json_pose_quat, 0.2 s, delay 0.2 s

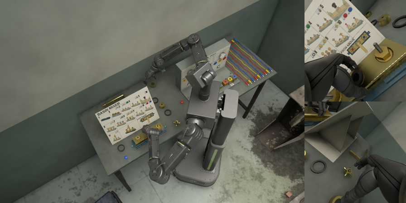R 484 -277 141, 0 0 -100, 71 71 0, 79, tips 12 -7 104, 20 85 105, 5 85 105, -8 34 55, -18 33 50. L 398 130 68, 6 3 -100, -72 70 -2, 53, tips 13 -6 104, 20 -71 105, 6 -71 105, -9 -35 47, -18 -35 43. Base. Camera 57 791 1692, 20 -49 -85, -96 -26 -8
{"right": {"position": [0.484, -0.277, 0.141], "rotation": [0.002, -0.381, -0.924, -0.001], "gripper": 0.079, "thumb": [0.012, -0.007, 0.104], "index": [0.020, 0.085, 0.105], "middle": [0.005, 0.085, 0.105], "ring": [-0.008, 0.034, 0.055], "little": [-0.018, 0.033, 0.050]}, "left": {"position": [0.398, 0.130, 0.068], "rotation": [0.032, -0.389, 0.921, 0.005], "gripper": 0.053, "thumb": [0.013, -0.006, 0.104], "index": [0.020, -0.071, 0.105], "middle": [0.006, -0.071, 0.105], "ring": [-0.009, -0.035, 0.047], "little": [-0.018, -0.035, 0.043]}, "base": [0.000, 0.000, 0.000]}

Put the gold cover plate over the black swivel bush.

{"right": {"position": [0.484, -0.278, 0.141], "little": [-0.018, 0.033, 0.049]}, "left": {"position": [0.398, 0.130, 0.058], "gripper": 0.038, "thumb": [0.014, -0.029, 0.101], "index": [0.019, -0.059, 0.104], "middle": [0.005, -0.059, 0.103]}}
